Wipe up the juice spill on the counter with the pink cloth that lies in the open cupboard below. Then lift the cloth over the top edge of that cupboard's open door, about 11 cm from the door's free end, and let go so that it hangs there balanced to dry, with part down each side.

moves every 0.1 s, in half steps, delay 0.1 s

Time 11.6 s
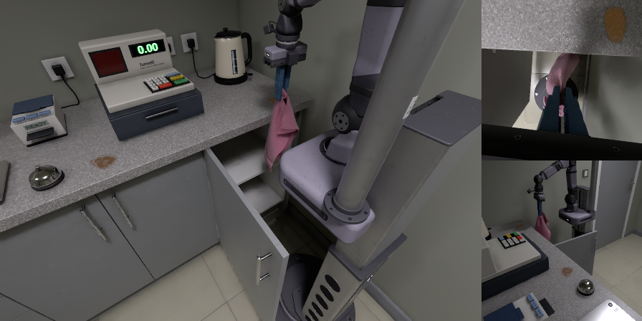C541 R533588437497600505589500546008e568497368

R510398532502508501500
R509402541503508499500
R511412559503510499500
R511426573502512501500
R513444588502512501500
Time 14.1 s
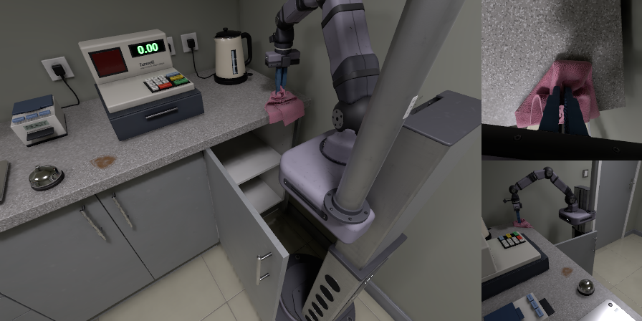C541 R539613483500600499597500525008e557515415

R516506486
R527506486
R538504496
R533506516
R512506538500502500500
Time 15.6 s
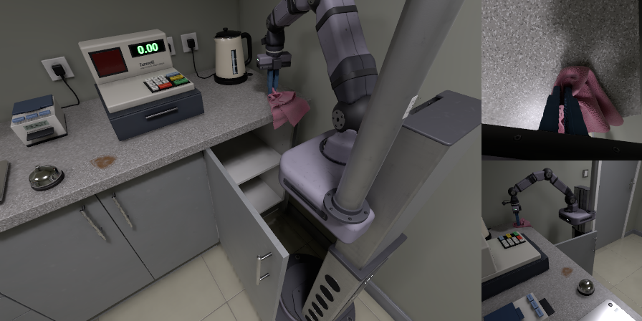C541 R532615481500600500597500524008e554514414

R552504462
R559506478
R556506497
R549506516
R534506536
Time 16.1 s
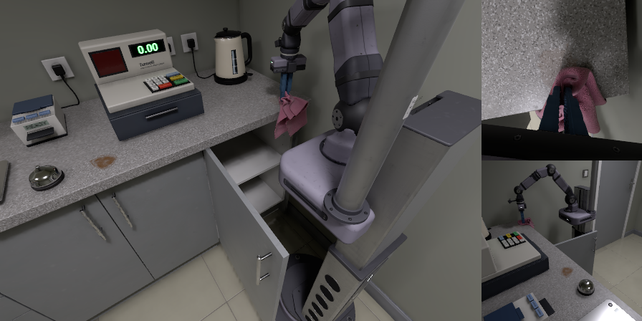C541 R545615477499600500597501524008e560511410

R516506550
R493508557
R470508559
R454506551
R442508539
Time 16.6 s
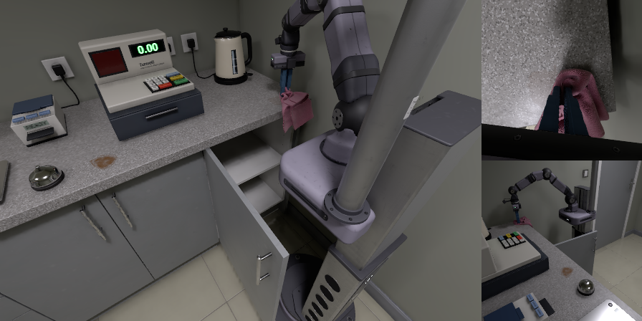C541 R542616489499600499597501524008e558519420

R446508515
R459508486
R478508467
R501508461
R511508467
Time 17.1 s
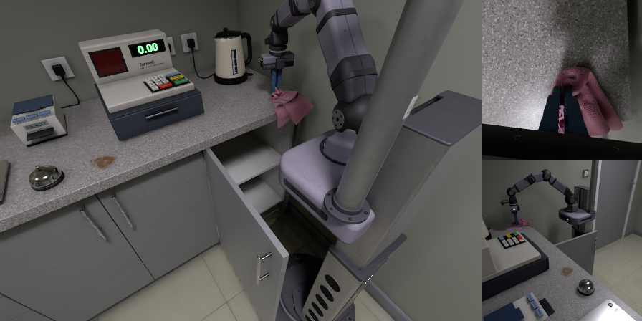C541 R535616486499600501597500524008e555517418

hold
hold
R501508498
hold
hold
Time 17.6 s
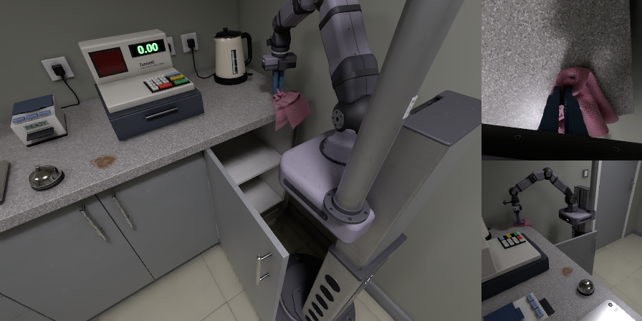C541 R536616484499600501597501524008e556516416

hold
hold
hold
hold
hold
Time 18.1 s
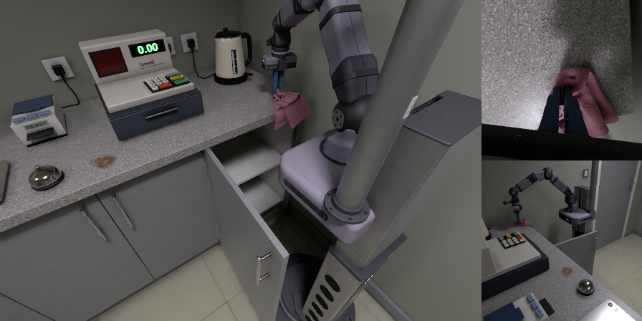C541 R536616484499600500597501524008e556516416

hold
hold
R502484497500500500500
R507462493
R510438492504500500500
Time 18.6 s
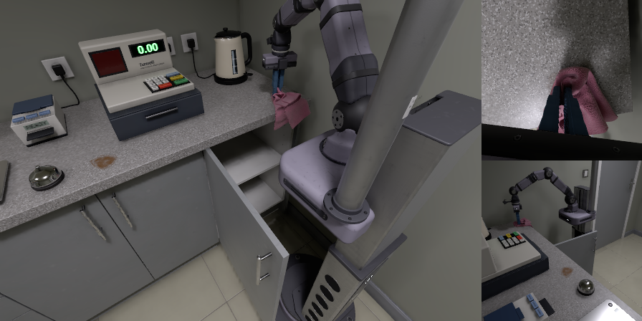C541 R536612483499600501597501524008e556514414

R510418492507500500500
R511402490507500500500
R511398490506500501500
R511396490506500501500
R512396489506500501500
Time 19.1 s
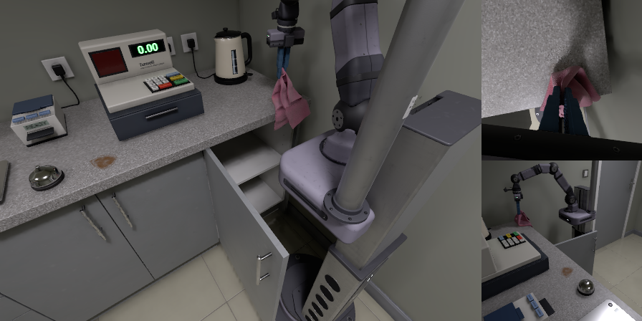C541 R539587481498600507597500525008e560506402

R509398482507498500500
R503402473507496500500
R490416451504492500500
R480436433502488501500
R469470417498484499500
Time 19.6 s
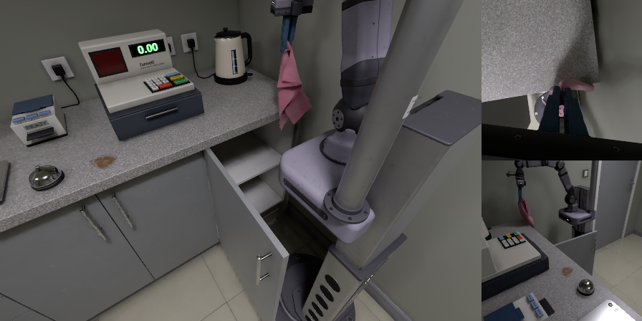C541 R539563470496599513595500530008e563500388

R460500409497482498500
R454524408495482497500
R455536410492482497500
R455540413493482496500
R455540413494484494500
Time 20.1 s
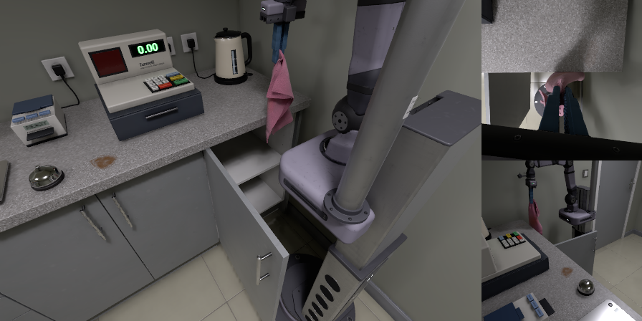C541 R528569446498600508589498546008e566497373

R455536413495488492500
R455534413499492490500
R455530413501494487500
R454526412501496487500
R454524412503498483500
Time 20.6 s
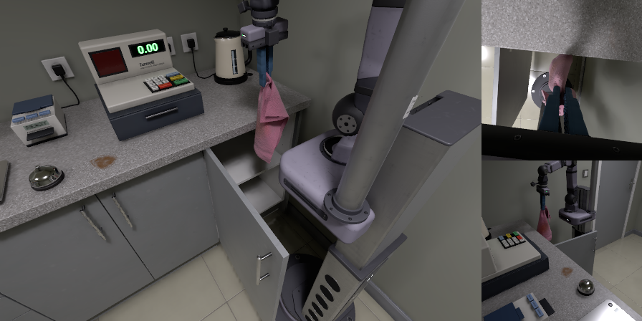C541 R516578422508599509585488552008e569497368

R454522412504500482500
R454520412506502480500
R454518415507504478500
R459516422507504481500
R464512433505504484500
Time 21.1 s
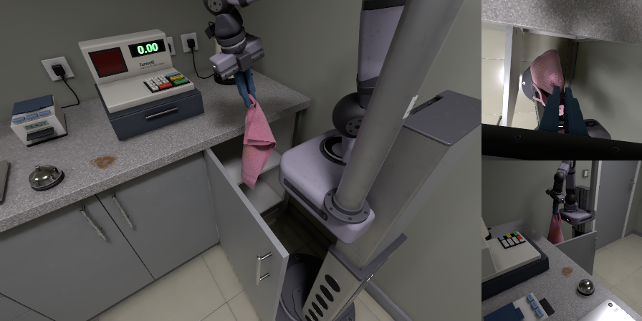C541 R505583399527595517581468549008e558498370

R474508451503504488500
R482506468501502491500
R490504482500502496500
R497502493
hold
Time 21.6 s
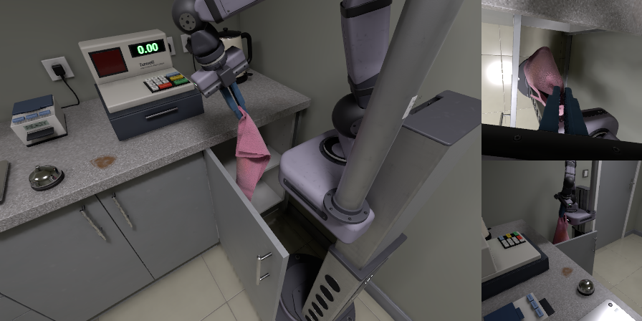C541 R501584391534592518580461546008e550499370

hold
hold
hold
hold
hold
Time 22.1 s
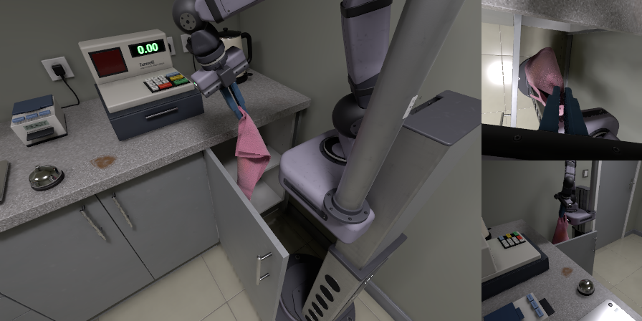C541 R501584391534592518580462546008e550499370

hold
hold
hold
hold
hold
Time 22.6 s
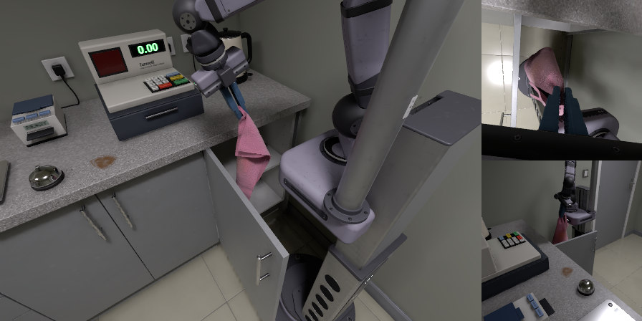C541 R501584391534592518580462546008e550499370

hold
hold
hold
hold
hold
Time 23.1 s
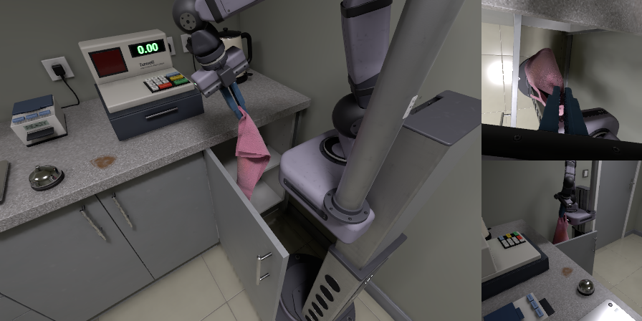C541 R501584391534592518580462546008e550499370

hold
hold
hold
hold
hold
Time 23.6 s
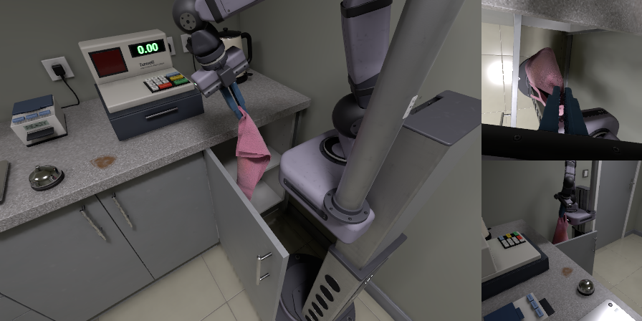C541 R501584391534592518580462546008e550499370

hold
hold
hold
hold
hold
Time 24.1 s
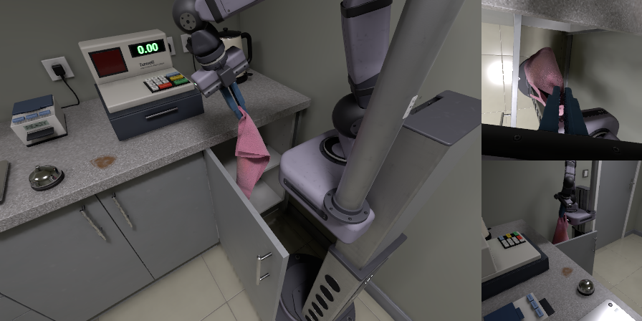C541 R501584391534592518580462546008e550499370

hold
hold
hold
hold
hold
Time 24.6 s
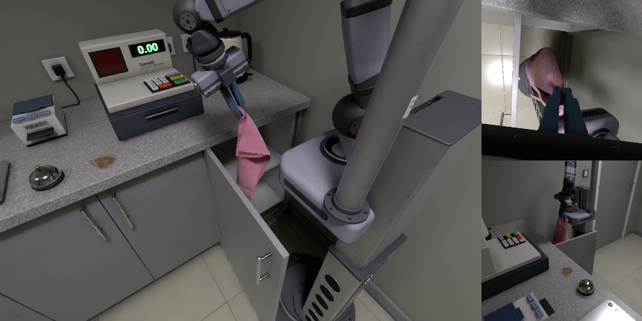C541 R501584391534592518580462546008e550499370

hold
hold
R506506480
R512512458501500498500
R516516437
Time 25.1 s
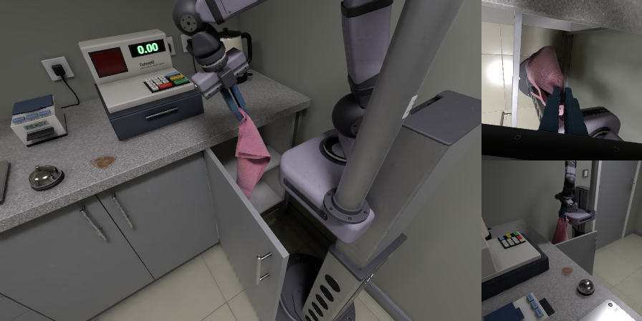C541 R502586387534592518580461546008e551499369

R519520425501500498500
R522522419501500498500
R521524417501500498500
R521524417501500498500
R521524417499500497500
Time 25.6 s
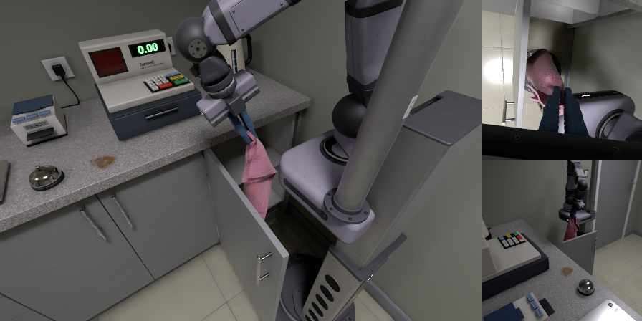C541 R508592366535591521579460546008e553499365

R521522417499500497500
R521522417499500497500
R512522418501500498500
R498520421
R476518429499502497500
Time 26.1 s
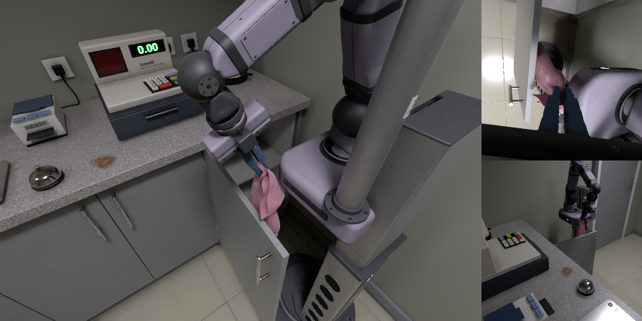C541 R512597344536591522578458546008e548500358

R454516438
R438518449500500496500
R431524456501500494500
R430534461501500494500
R432542465502500497500
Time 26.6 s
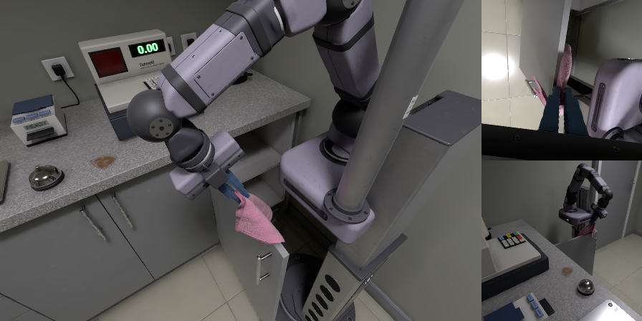C541 R497604330540588523576453545008e529511347

R442554468502500497500
R449564473502500497500
R459574479502500497500
R470580484502500497500
R485584490502500497500
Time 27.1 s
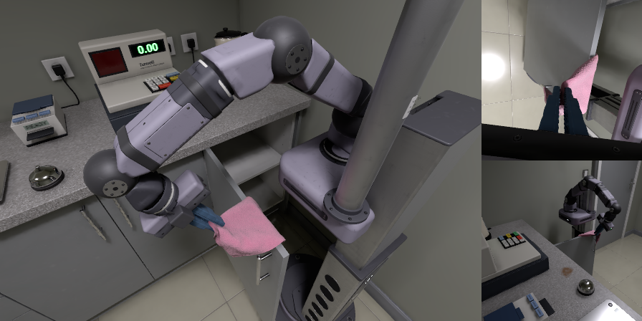C541 R484621323544586526574449543008e514530339

R495586497502500497500
R508586505502500497500
R520582513502500497500
R533572518500500496500
R538562522500500496500
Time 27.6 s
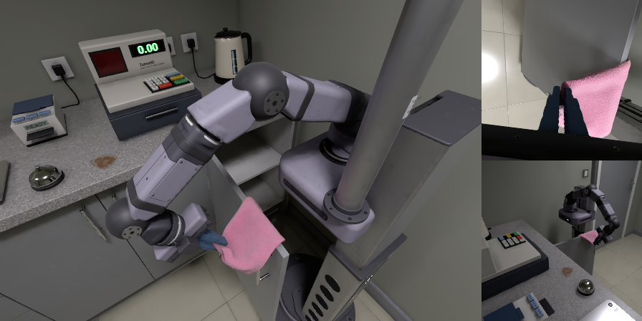C541 R488643325548583528572444542008e508541336

R533546518502500497500
R523530512
R513514506
R503504502500500500500
R500500500
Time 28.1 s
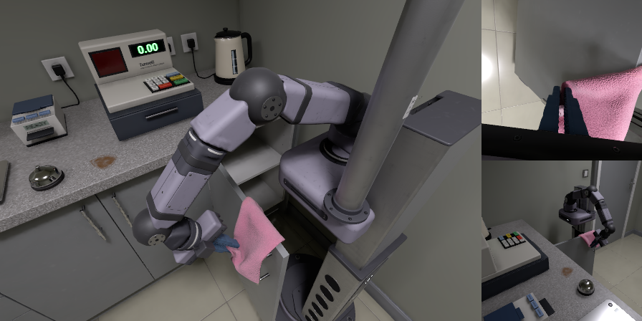C541 R493651328550582529571443541008e508542335

hold
hold
hold
hold
hold
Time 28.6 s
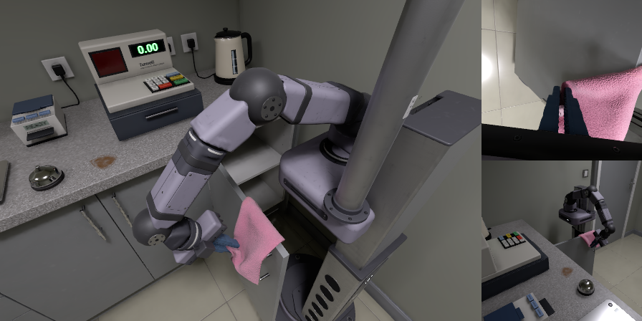C541 R493651328550582529571443541008e508542335

hold
hold
hold
R500500500500500500540
R500500500500500500540
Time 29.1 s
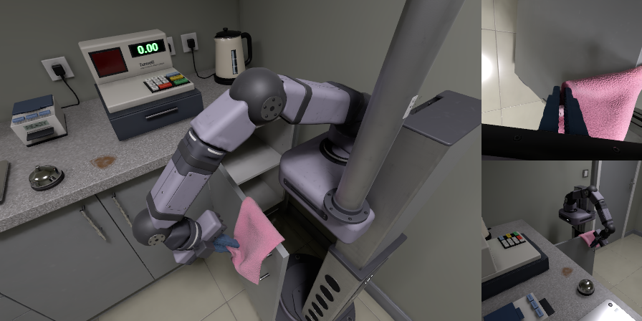C541 R493651328550582529571443541011e508542335

R500500500500500500539
hold
hold
hold
R493492496
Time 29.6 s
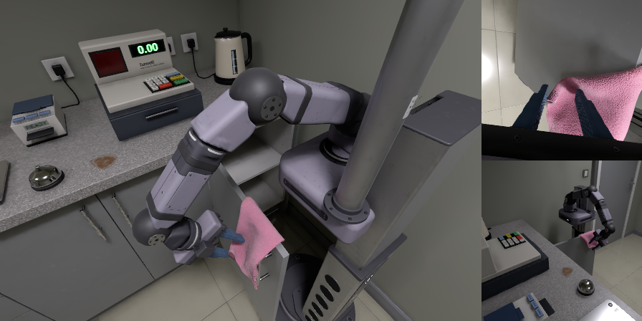C541 R493651328550582529571443541050e508542335

R480480490
R467462482
R457446475
R453430473
R458416476
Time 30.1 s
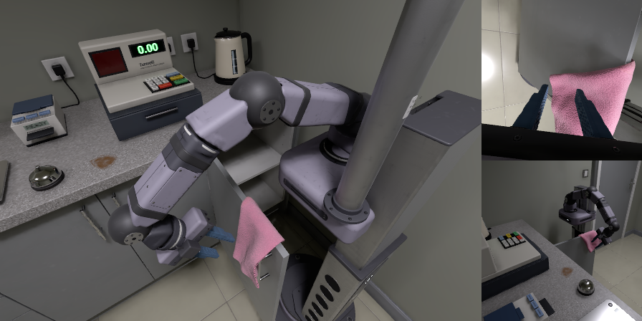C541 R484639323550582529571443541050e507544335

R468412483
R477418488
R484434492
R489454495
R495472497
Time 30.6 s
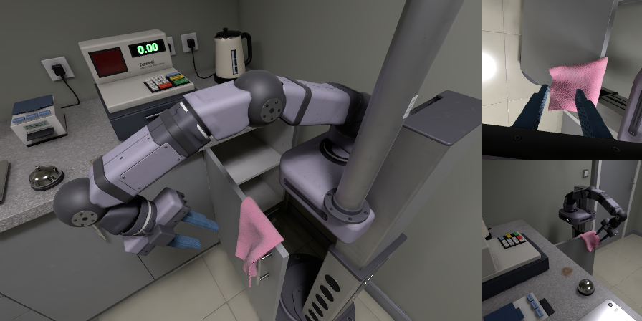C541 R478620319549582529571443542050e508543335

hold
hold
hold
hold
hold
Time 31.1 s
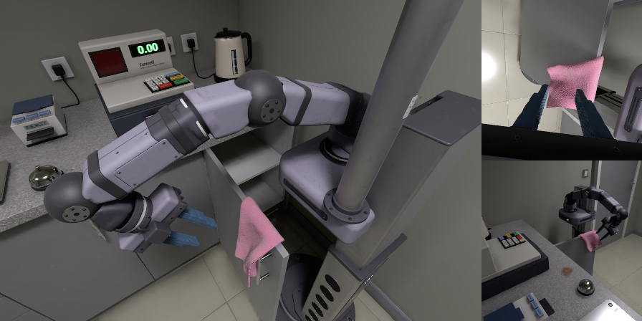C541 R478618319550582529571443541050e508543335

hold
hold
hold
hold
hold
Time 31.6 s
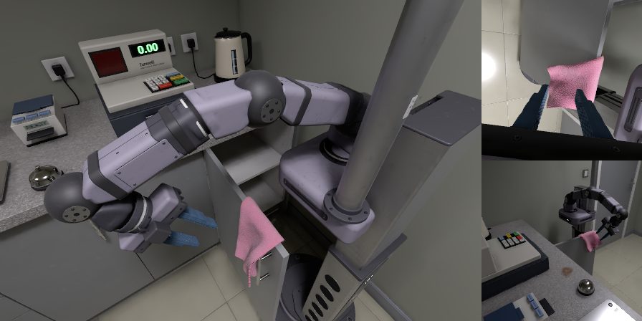C541 R478618319550582529571443541050e508543335

hold
hold
hold
hold
hold
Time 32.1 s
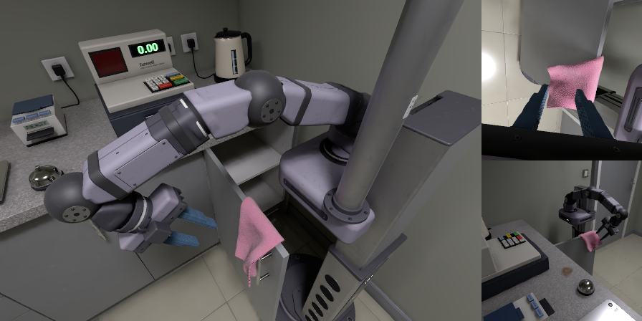C541 R478618319550582529571443541050e508543335

hold
hold
hold
hold
hold
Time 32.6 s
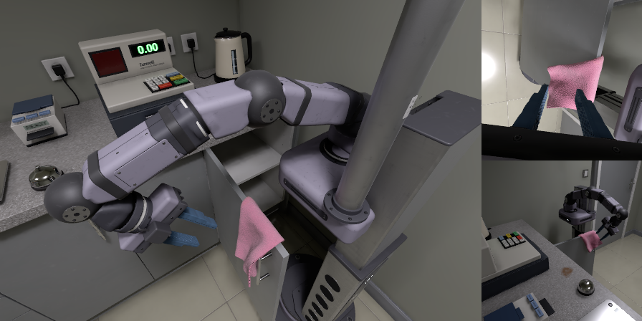C541 R478618319550582529571443541050e508543335

done
